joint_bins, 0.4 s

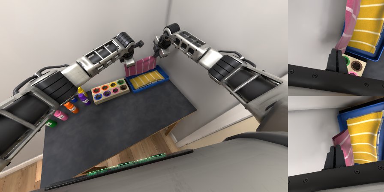R joints 64 26 -55 58 -126 65 -81, 679 -216 939, 51 13 -85, -82 -21 -52, 2. L joints 69 -2 -69 55 35 -74 -24, 631 -26 940, 53 -2 -85, -83 -20 -52, 2. Torso joints 451. Base. Head -12 55. Camera 111 -15 1313, 56 -12 -82, -21 -98 0

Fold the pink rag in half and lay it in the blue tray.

124 124 131 103 132 101 110 0 126 107 123 88 117 158 126 12 128 128 128 128 128 128
